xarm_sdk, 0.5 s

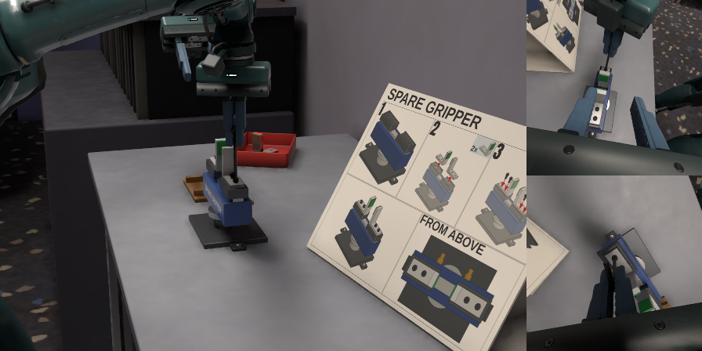R 451 9 188, 1 0 -100, -93 38 -1, 5. L 435 174 265, 0 -82 -58, -100 1 -1, 42. Base. Camera 144 -1207 541, 27 91 -31, 96 -28 0
right.set_servo_cartesian([451.0, 8.7, 188.0, -179.6, 0.3, -112.1])
right.set_gripper_position(36)
left.set_servo_cartesian([435.1, 174.3, 264.6, -179.5, -54.7, -90.9])
left.set_gripper_position(328)
base.move(0.0, 0.0, 0.0)

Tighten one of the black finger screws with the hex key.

right.set_servo_cartesian([450.1, 10.6, 186.8, -179.9, 0.5, -179.3])
right.set_gripper_position(0)
left.set_servo_cartesian([435.4, 174.2, 264.6, -179.5, -54.7, -90.9])
